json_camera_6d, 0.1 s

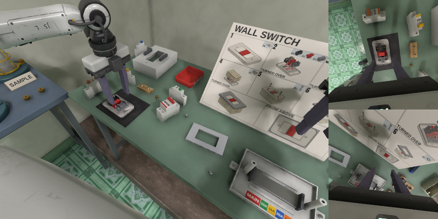R 390 55 400, 0 67 75, 99 12 -11, 58. L -163 -51 557, 0 67 74, 63 -58 52, 58. Base. Head 25 48. Camera 456, 0 -67 -74
{"right": {"position": [0.390, 0.055, 0.400], "rotation": [0.168, -0.735, 0.657, 0.986, 0.124, -0.113], "gripper": 0.058}, "left": {"position": [-0.163, -0.051, 0.557], "rotation": [-0.780, -0.462, 0.421, 0.625, -0.581, 0.521], "gripper": 0.058}, "base": [0.000, 0.000, 0.000], "head": [0.441, 0.838]}

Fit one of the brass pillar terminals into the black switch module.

{"right": {"position": [0.390, 0.055, 0.400], "rotation": [0.168, -0.735, 0.657, 0.986, 0.124, -0.113], "gripper": 0.058}, "left": {"position": [-0.137, -0.085, 0.543], "rotation": [-0.780, -0.464, 0.420, 0.626, -0.578, 0.524], "gripper": 0.027}, "base": [0.000, 0.000, 0.000], "head": [0.439, 0.838]}
